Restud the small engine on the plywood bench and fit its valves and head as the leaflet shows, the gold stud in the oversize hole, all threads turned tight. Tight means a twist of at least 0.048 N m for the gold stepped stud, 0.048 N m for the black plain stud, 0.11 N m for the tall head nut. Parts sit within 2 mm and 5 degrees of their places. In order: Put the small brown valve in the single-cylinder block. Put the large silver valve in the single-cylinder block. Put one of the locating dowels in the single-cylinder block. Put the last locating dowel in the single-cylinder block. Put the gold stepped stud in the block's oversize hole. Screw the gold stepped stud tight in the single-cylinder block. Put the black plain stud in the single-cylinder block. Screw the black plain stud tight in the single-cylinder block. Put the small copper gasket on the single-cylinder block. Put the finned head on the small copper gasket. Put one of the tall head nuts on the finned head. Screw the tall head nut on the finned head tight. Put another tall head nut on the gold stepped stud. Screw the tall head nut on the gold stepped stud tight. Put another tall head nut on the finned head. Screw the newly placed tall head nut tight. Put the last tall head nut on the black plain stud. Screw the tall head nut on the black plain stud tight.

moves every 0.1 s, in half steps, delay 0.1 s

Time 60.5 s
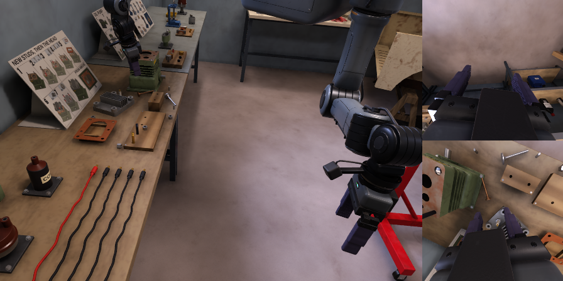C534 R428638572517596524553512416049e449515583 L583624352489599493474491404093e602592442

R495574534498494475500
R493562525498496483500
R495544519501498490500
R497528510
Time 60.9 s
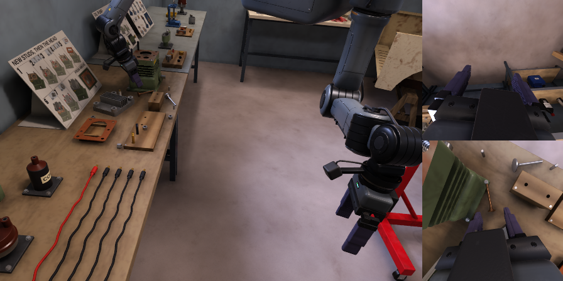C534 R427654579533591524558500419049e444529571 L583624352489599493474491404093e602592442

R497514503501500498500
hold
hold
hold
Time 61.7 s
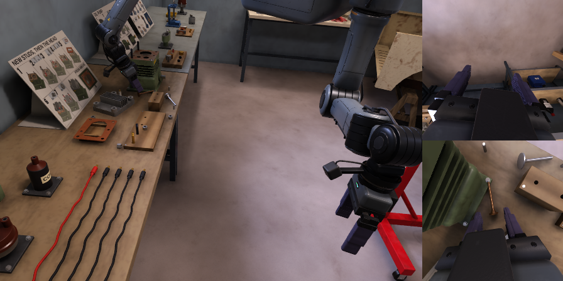C534 R427661580534591524558500419049e443535566 L583624352489599494474491404093e602592442

R502536501
R501522502
R498510501
hold
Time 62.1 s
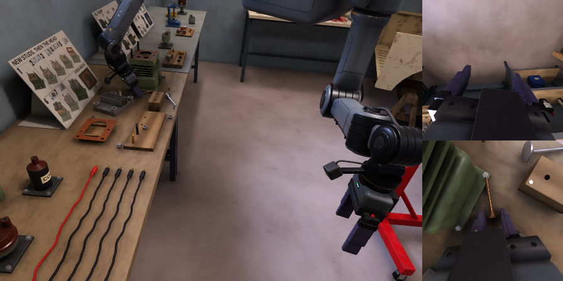C534 R427668580534591525559500419035e443541562 L583624352489599493474491404093e602592442

hold
R500500500502500501465
R500500500
hold
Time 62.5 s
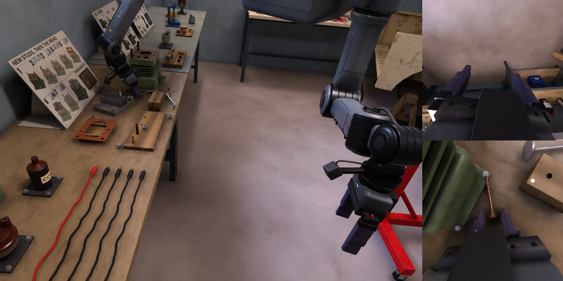C534 R427668580534591525559500419035e443541562 L583624352489599494474491404093e602592442

hold
hold
hold
hold
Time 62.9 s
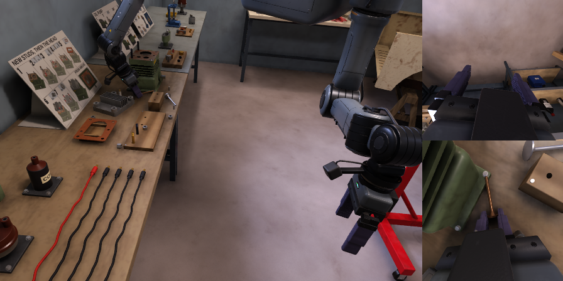C534 R427668580534591525559500419024e443541562 L583624352489599493474491404093e602592442

hold
R500492500
R500480500
R504462499500502506500
R509448496503502511500
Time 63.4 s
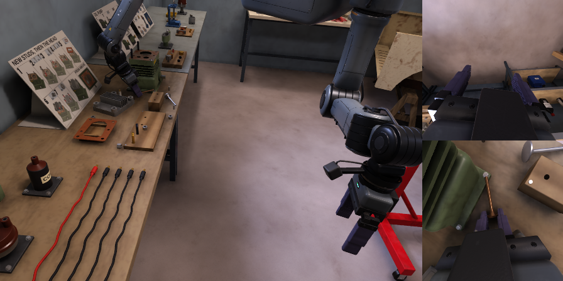C534 R427665580533591525559501419024e443535566 L583624352489599493474491404093e602592442

R516430494507504520500
R520416489508506531500
R521410491508508541500
R520408495508510550500
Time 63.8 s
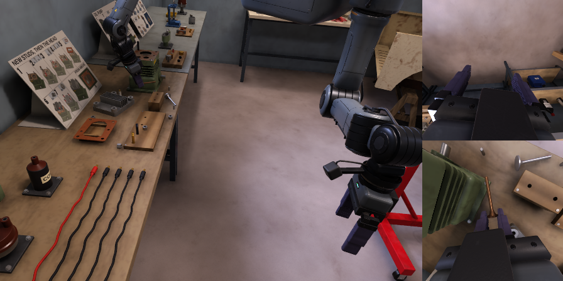C534 R430648578515594529554517418024e450515584 L582624352489599494474491404093e602592442

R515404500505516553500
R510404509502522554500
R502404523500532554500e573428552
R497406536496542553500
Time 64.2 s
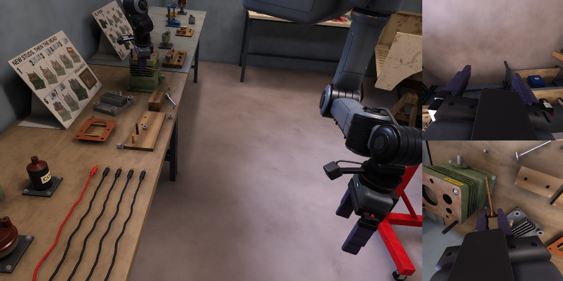C534 R433626579480592533530538412024e464497597 L583624352489599494474491404093e602592442

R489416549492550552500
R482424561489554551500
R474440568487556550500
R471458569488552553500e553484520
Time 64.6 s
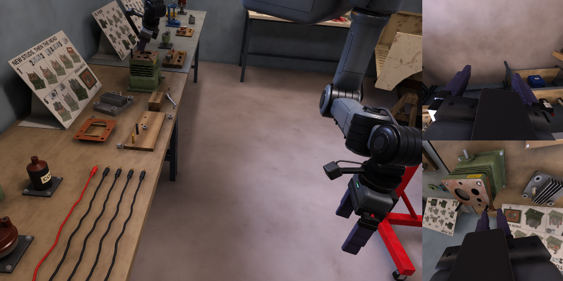C534 R430607591459582539478533408003e480485604 L583624352489599494474491404093e602592442

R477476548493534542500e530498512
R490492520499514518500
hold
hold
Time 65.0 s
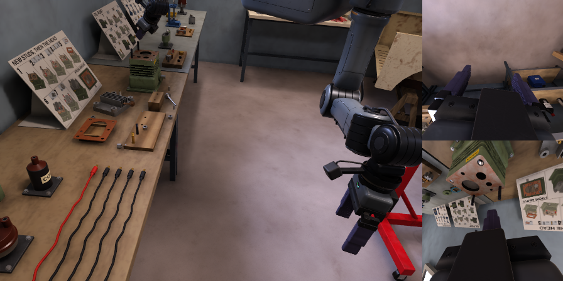C534 R426603599450573546453521414000e483485605 L583624352489599494474491404093e602592442

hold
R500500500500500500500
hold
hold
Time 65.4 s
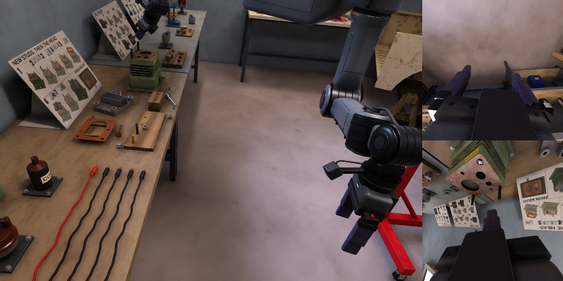C534 R426603599450573546453521414000e483485605 L583624352489599493474491404093e602592442

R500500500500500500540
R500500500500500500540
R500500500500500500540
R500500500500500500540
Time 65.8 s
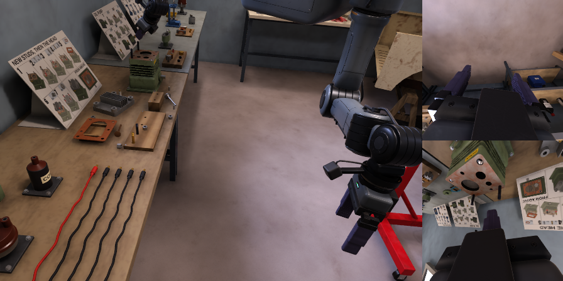C534 R426603599450573546453521415003e483485605 L583624352489599493474491404093e602592442

R500500500500500500540
R500500500500500500540
R500500500500500500531
hold
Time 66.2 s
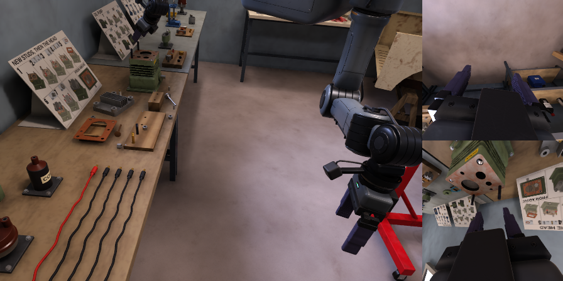C534 R426603599450573546453521415061e483485605 L583624352489599493474491404093e602592442

hold
hold
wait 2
R494506482497498497500
R487512461491494494500
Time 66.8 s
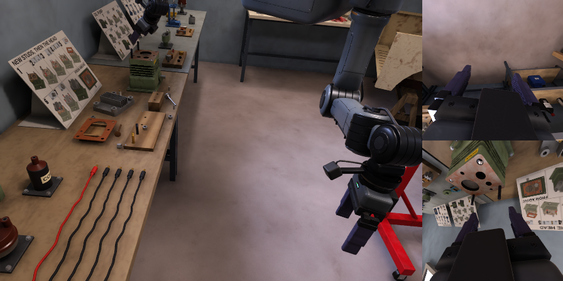C534 R426603599450574546453521414070e483485605 L583624352489599494474491404093e602592442

R483516438488488491500
R482520419487478488479
R485524401490464485500e475520493
R488524389496452482500e466526489
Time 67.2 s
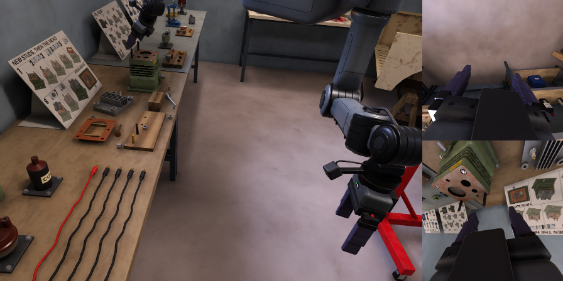C534 R423607583451581532467517407070e478489604 L582624352489599493474491404093e602592442

R493524384507442483500e453528481
R497524385516432486500e448530476
R501526388522428489500e446536471
R502528391523428492500e445542467
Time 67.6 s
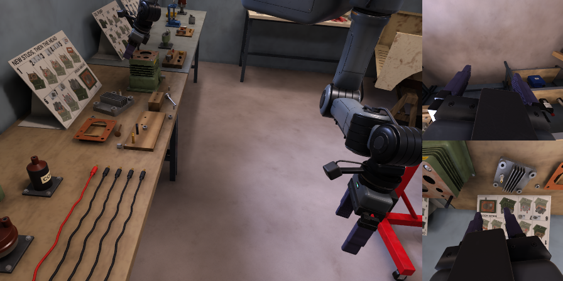C534 R421613558450586515516526405049e466496598 L583624352489599493474491404093e602592442

R502530391522428494500
R502534391522428494500
R504540393522428494500
R505544396521432491500
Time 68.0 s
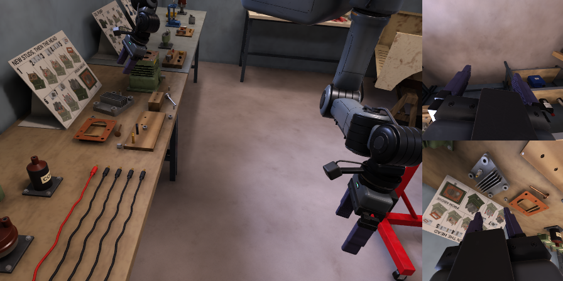C534 R422620533450587502564539434049e454508589 L583624352489599493474491404093e602592442

R506548400521438485500
R506554406518442478500
R505558410516448471500
R505564419515454467500e457552412
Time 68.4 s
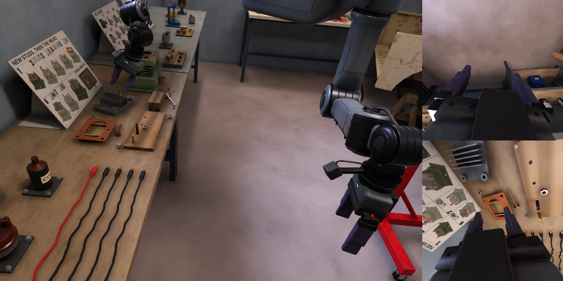C534 R423632511464593495591534478049e443521574 L583624352489599493474491404093e602592442

R505570425514464464500
R503570433511474466500
R504566445508482469500
R503558457506490477500
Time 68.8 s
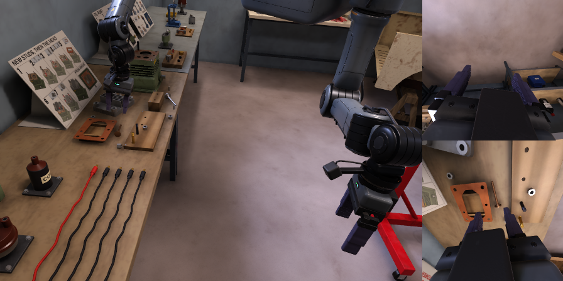C534 R424648495490600498599510505049e437533552 L582624352489599493474491404093e602592442

R501544473504496486500
R499528487502498494500
R499512498
hold
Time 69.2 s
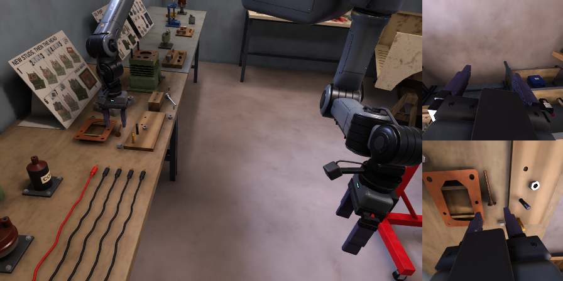C534 R424656490500600500600500509049e437538544 L583624352489599493474491404093e602592442

R498500499
hold
R500500500500500500465
R500502506
R499506512
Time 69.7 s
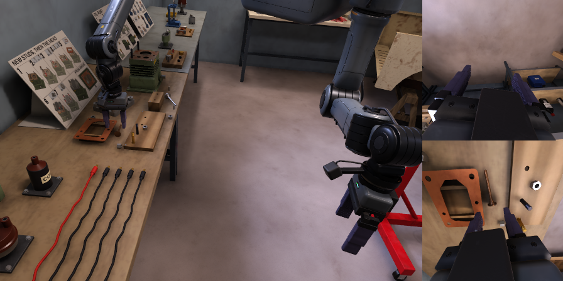C534 R424656490500600500600500509049e437538545 L583624352489599493474491404093e602592442

R499510520
R499512527
R499514529
R497514526
